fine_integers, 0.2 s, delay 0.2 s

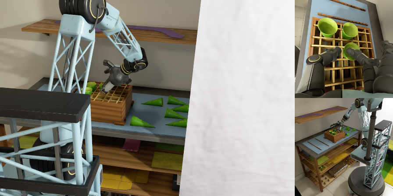R 669 -15 160, 29 65 -70, 95 -13 28, 13, tips 0 -19 175, 30 107 170, 0 17 178, -30 107 170. Base. Camera -720 -345 781, 90 7 -43, 9 -99 4
66887,-1462,16044,-18965,-18628,-10437,1284,0,-1911,17540,3034,10737,16971,0,1703,17777,-3034,10736,16974,0,0,0

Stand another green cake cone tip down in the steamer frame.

66897,-1464,16731,-18965,-18628,-10437,1580,0,-2072,17604,3034,12375,15822,0,1833,17842,-3034,12410,15812,10,0,3
